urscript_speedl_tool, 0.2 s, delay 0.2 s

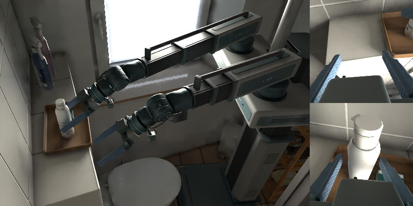R -289 658 627, -77 53 -35, -42 -1 91, 70. L -146 673 516, -77 60 -23, -29 0 96, 80. Camera 1126, 3 67 74, 100 -4 0

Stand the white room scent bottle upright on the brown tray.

speedl(in_tool([-0.098, -0.001, -0.160, 0.00, 0.00, 0.00]), a=5) # right
rq_move(5) # right
speedl(in_tool([0.000, 0.000, 0.000, 0.00, 0.00, 0.00]), a=5) # left
rq_move(0) # left
